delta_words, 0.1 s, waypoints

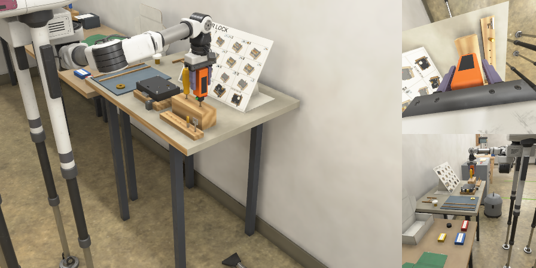R -5 649 1447, 0 100 0, -77 0 -63, 58. Base. Camera 1691, 0 51 86, 100 0 0

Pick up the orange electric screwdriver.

R right 0 ccw 1 close 40 B500500500
